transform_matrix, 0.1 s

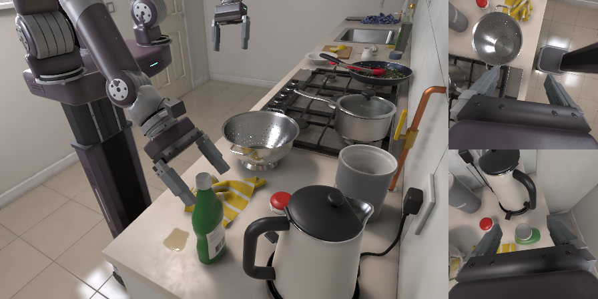R 583 -287 216, 70 -5 -71, -6 -100 0, 94. L 370 207 332, 13 -39 -91, -99 -4 -13, 94. Camera 824 -604 553, -44 71 -56, 87 49 -6
right matrix: 0.708 -0.065 0.703 0.583 -0.046 -0.998 -0.045 -0.287 0.704 0.000 -0.710 0.216; gripper: 0.094
left matrix: -0.014 -0.991 0.133 0.370 -0.920 -0.039 -0.391 0.207 0.393 -0.127 -0.911 0.332; gripper: 0.094

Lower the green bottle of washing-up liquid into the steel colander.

right matrix: 0.706 -0.065 0.705 0.579 -0.047 -0.998 -0.046 -0.286 0.706 -0.001 -0.708 0.199
left matrix: -0.014 -0.991 0.132 0.370 -0.920 -0.039 -0.391 0.207 0.393 -0.127 -0.911 0.332
